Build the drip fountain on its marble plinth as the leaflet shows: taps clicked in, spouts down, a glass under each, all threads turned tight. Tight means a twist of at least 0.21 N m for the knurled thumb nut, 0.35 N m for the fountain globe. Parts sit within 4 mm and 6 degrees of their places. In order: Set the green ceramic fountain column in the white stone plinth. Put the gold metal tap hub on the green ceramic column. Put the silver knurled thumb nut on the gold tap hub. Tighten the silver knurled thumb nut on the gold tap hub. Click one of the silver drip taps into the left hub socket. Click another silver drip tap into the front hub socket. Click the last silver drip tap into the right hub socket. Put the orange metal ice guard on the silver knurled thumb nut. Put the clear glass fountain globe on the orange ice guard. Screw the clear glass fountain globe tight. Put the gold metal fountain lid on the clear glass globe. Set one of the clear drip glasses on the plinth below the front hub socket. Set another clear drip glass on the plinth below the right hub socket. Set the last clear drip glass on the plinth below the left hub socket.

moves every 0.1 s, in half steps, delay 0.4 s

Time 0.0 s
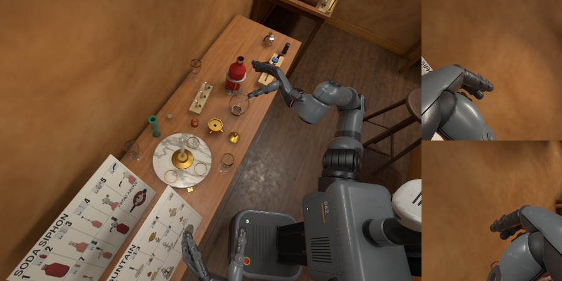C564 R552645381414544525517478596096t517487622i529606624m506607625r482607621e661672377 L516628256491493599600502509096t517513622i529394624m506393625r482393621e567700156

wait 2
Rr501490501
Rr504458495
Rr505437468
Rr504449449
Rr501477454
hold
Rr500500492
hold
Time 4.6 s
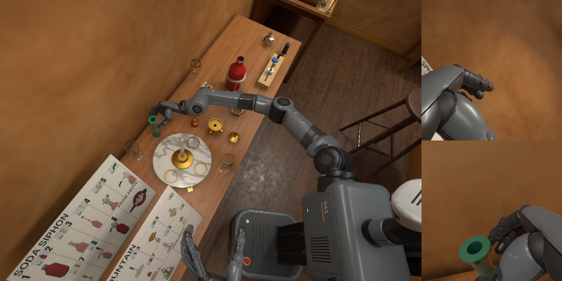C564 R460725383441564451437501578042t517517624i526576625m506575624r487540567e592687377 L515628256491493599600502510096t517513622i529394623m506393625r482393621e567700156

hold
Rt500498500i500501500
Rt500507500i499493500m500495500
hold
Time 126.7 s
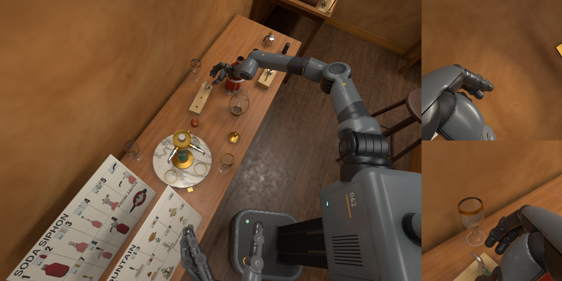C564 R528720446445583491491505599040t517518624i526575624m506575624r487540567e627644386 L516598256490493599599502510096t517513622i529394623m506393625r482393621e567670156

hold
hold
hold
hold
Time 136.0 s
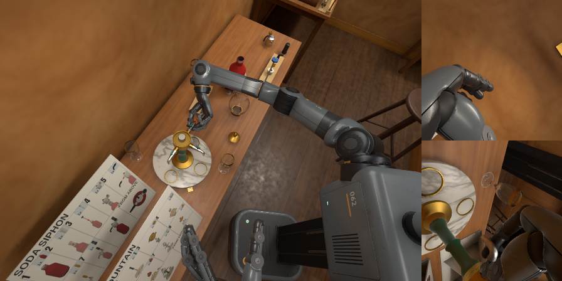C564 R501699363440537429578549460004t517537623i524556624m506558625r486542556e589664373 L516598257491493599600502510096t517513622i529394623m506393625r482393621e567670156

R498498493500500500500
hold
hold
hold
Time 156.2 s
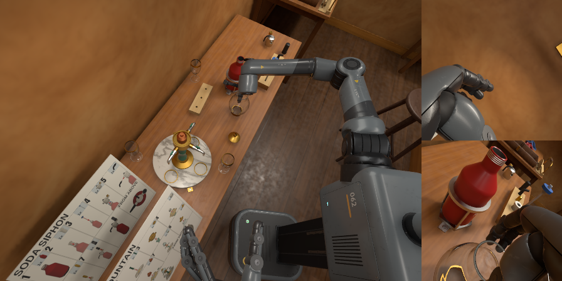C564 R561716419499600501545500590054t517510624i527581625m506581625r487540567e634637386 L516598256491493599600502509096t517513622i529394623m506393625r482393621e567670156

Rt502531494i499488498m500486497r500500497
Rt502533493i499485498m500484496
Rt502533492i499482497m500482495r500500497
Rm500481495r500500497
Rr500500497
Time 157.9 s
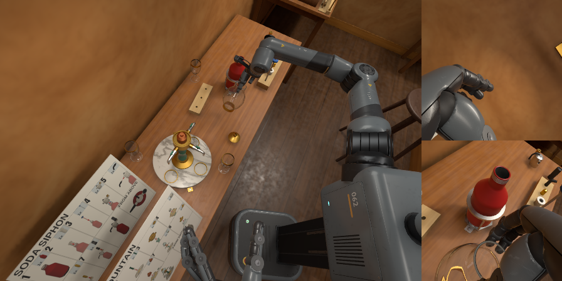C564 R555699422468592476534534588049t516513624i526577625m506578624r487542557e646640383 L516598256491493599600502509096t517513622i529394623m506393625r482393621e568669156

R472464506455502536500
R472468504454504533500
R472470501453504532500
R470472497449506529500
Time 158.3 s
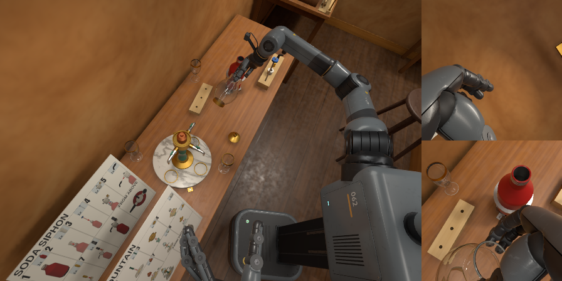C564 R548689424444567451518567572049t516513624i526577625m506578624r487542557e647650381 L515598256491493599600502509096t517513622i529394623m506393625r482393621e568669156

R469472494449506526500e450538496
R469474491449506524500
R469476488447508519500
R468476485447508517500
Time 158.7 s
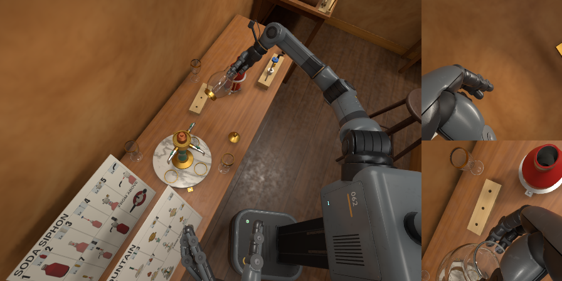C564 R541681424430531436499590544049t516513624i526577625m506578624r487542557e639658381 L516598256491493599600502509096t517513622i529394623m506393625r482393621e568669156

R468478480445510515500
R467476477445510513500
R468478475444510510500t504534492r500501499
R469476471444510510500
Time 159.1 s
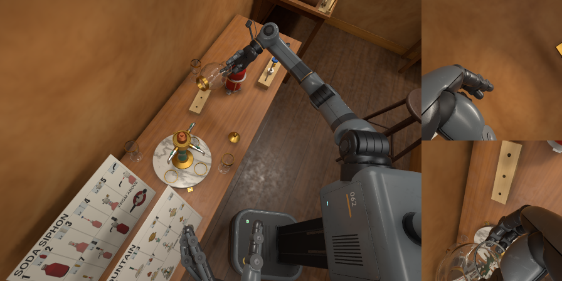C564 R534675422424493435485599507049t516513624i526577625m506578624r487542557e629665380 L515598256491493599600502510096t517513622i529394623m506393625r482393621e567669156

R469476468444510507500
R469476465444510504500
R468474463445510503500e489552459
R469474461443510501500
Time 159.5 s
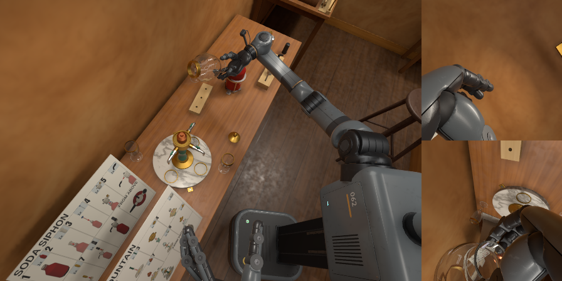C564 R527670418422462451475591468049t517513624i526577625m506578624r486543556e622672377 L515598256491493599600502510096t517513622i529394623m506393625r482393621e567670156

R469472458443510499500
R472470455445510495500
R473468454445510495500
R473470454444510494500
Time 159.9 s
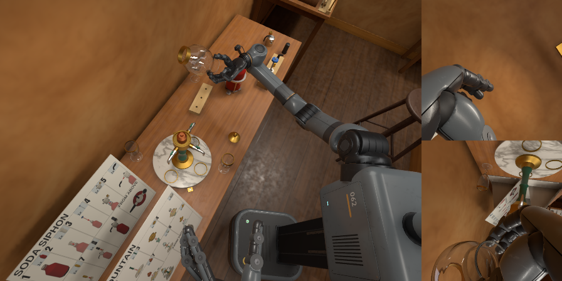C564 R519664412420444479469569435049t517513624i526577625m506578624r486543556e619683369 L516598256491493599600502509096t517513622i529394623m506393625r482393621e567670156

R472468451446508491500
R474466449447508489500
R476466449446510488500
R476466449446510488500e512514479
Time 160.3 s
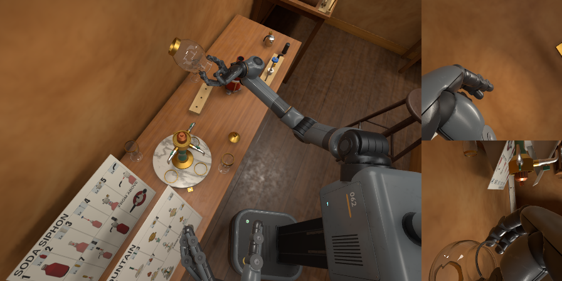C564 R512658403417444510464537414049t518513624i526577625m506578625r486543556e620692359 L516598256491493599600502509096t517513622i529394623m506393625r482393621e567670156

R478464447447510487500e515502497
R478464447449510484500
R481466452454510484500
R485472461460508487500
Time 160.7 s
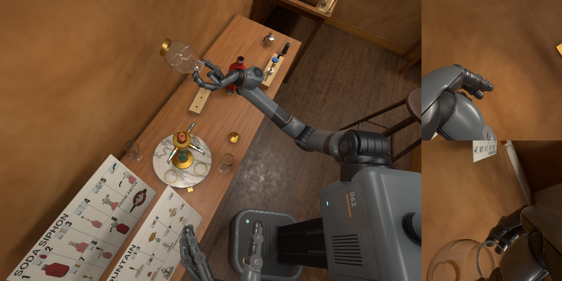C564 R506652394415462537459503409049t518513624i526577624m506578625r486543556e623697352 L515598256491493599600502509096t517513622i529394623m506393625r482393621e567670156

R489476466465506486500
R491480470471504488500
R492482471476504492500t501534492
R492482474478504493500
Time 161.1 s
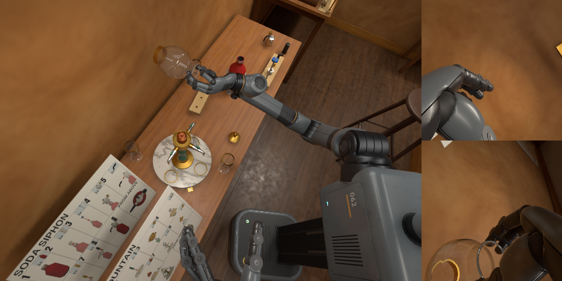C564 R501646384416489554450475417048t518513624i526577624m506578625r486543556e628693358 L515598256491493599600502509096t517513622i529394623m506393625r482393621e567670156

R492482474478504493500e495378536
R489478469470508487500e484374523
R487474462460510479500e471356511
R486472453456512476500e466366499
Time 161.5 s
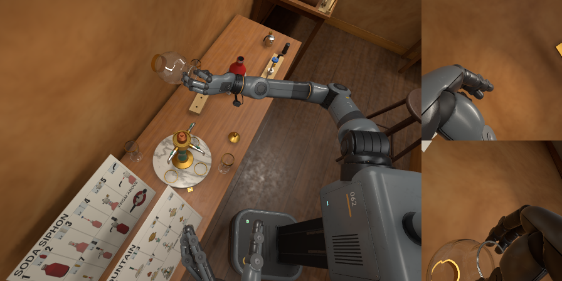C564 R499642378419508558444462426049t518512624i526577624m506578625r486543556e637663380 L516598256491493599600502509096t517513622i529394623m506393625r482393621e567670156

R486472449454512474500
R488476450455512473500
R489478456456512471500
R489482459458512470500
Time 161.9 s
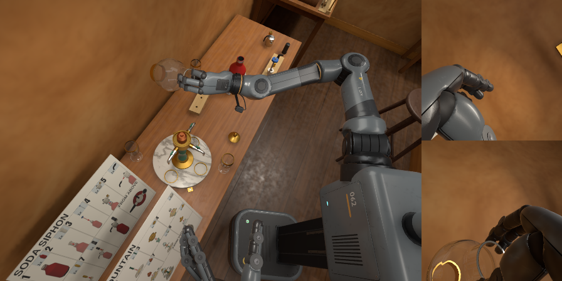C564 R496638371425533557435451442049t517512624i526577625m506578625r486543556e633633386 L515598256491493599600502509096t517513622i529394623m506393625r482393621e567670156

R492488458457512467500
R492494461459512465500
R493500464460512464500
R493508469461512462500
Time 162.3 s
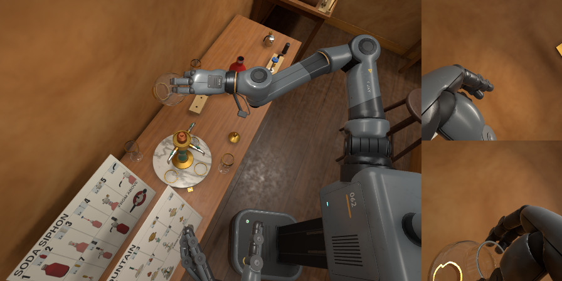C564 R493635360441566545420451466048t517513624i526577625m506578625r486543556e625614383 L515598256491493599600502510096t517513622i529394623m506393625r482393621e567670156

R494516475464510459500
R494526478466510459500e453456456
R495534481471508459500e447472461
R497540488479504468500
